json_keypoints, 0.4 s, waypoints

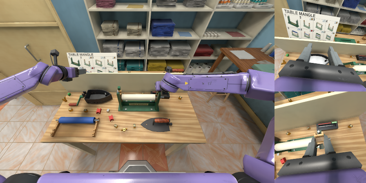R 547 -147 222, 55 0 -84, 0 -100 0, 27. L 604 347 323, 82 -10 -57, -12 -99 0, 54. Base. Head 0 50. Camera 127 0 705, 64 0 -77, 0 -100 0
{"right": {"points": [481.3, -146.3, 322.9, 547.1, -123.1, 222.5, 547.0, -170.0, 222.5]}, "left": {"points": [506.1, 359.2, 391.8, 599.5, 310.5, 323.3, 608.3, 384.4, 323.2]}, "base": [0.0, 0.0, 0.000], "head": [-0.001, 0.878]}

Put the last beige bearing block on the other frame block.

{"right": {"points": [481.5, -146.0, 293.6, 547.3, -136.3, 193.2, 547.2, -156.3, 193.2]}, "left": {"points": [506.0, 359.3, 391.8, 599.4, 310.6, 323.3, 608.2, 384.5, 323.2]}}
